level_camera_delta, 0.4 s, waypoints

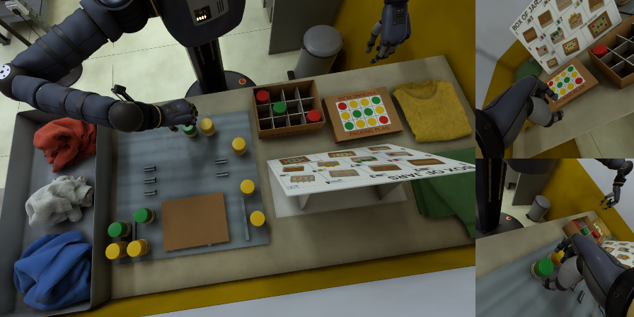R -207 633 312, 2 100 2, 79 -3 62, 43, tips 15 7 124, 15 86 125, 6 43 74, -10 40 66, -22 39 59. L 382 579 495, 0 100 0, -16 0 99, 13, tips 15 -27 124, 15 -66 125, 7 -44 74, -10 -40 66, -22 -39 59. Base. Camera 733, -5 96 28, 100 6 0

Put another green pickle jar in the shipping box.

R499500499500501500501t500499500i500500500m500500500r500500500l500500500 L501501500t500500500i499500500m500500500r500500500l500500500 B500500500
